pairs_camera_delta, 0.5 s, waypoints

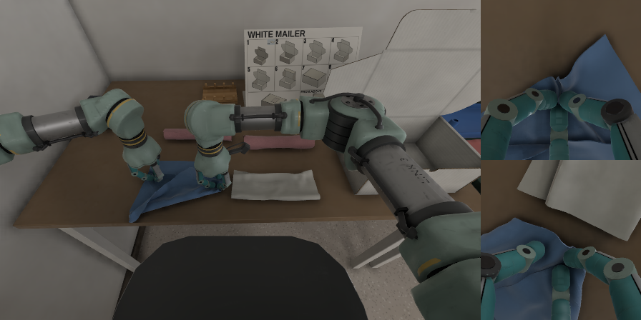R -70 67 617, 0 63 77, -15 77 -62, 17, tips 0 -27 148, 10 6 146, -10 6 147. L -259 46 637, 0 63 77, 15 -76 63, 4, tips 0 7 146, 9 -7 146, -9 -7 146. Base. Head 0 50. Camera 534, 0 -64 -77

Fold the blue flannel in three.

R: position x=+0 y=+4 z=+2 rotation rx=-0.5 ry=+0.0 rz=-0.1 grip=-17 thumb thumb_x=+0 thumb_y=+25 thumb_z=-6 index index_x=+0 index_y=+0 index_z=+0 middle middle_x=-1 middle_y=+0 middle_z=+0 | L: position x=+0 y=+3 z=+1 rotation rx=-0.2 ry=+0.0 rz=+0.0 grip=-4 thumb thumb_x=+0 thumb_y=-7 thumb_z=-4 index index_x=+1 index_y=+2 index_z=+1 middle middle_x=-1 middle_y=+2 middle_z=+0 | base forward=+0 left=+0 turn_left=+0.0
